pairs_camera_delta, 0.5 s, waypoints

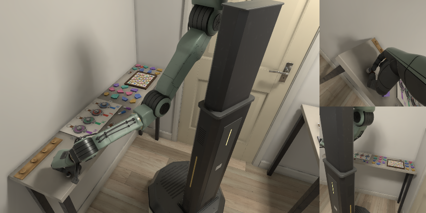R -397 288 885, -4 62 78, -98 -17 8, 2, tips 22 40 128, 26 69 131, 8 53 76, -13 50 68. Base. Camera 787, 3 -80 -60

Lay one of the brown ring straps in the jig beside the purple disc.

position x=-23 y=-68 z=+33 rotation rx=+0.5 ry=-14.1 rz=-11.0 grip=-2 thumb thumb_x=+1 thumb_y=+9 thumb_z=-4 index index_x=+1 index_y=-9 index_z=-5 middle middle_x=+0 middle_y=+0 middle_z=+0 ring ring_x=+0 ring_y=+0 ring_z=+0
